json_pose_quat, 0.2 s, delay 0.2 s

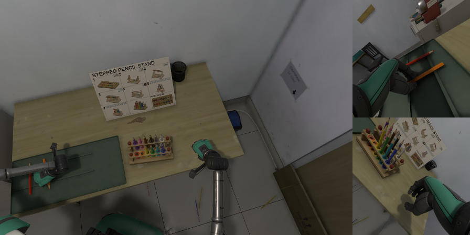R 607 -219 899, 10 -7 -99, 62 78 1, 24, tips 15 27 124, 21 66 125, 4 66 126, -13 67 122, -28 69 110. L 251 455 771, -8 20 -98, 69 -69 -20, 6, tips 15 -36 125, 24 -57 126, 6 -57 126, -10 -40 63, -21 -39 57. Base. Camera 271 -228 1937, 41 16 -90, 37 -93 1
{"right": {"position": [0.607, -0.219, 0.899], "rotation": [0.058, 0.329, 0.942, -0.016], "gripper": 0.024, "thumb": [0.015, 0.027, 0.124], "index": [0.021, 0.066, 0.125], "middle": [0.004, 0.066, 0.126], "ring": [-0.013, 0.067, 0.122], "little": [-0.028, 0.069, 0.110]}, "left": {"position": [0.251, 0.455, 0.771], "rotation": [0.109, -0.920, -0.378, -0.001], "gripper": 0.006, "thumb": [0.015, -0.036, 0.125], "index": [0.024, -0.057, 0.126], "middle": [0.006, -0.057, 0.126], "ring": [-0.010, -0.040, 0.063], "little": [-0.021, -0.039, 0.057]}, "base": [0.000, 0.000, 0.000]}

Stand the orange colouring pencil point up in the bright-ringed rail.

{"right": {"position": [0.607, -0.219, 0.900], "thumb": [0.016, 0.027, 0.124], "ring": [-0.012, 0.066, 0.122]}, "left": {"position": [0.251, 0.454, 0.787], "gripper": 0.000, "thumb": [0.016, -0.044, 0.122], "index": [0.023, -0.052, 0.125], "middle": [0.006, -0.053, 0.124], "ring": [-0.010, -0.041, 0.059], "little": [-0.021, -0.041, 0.053]}}
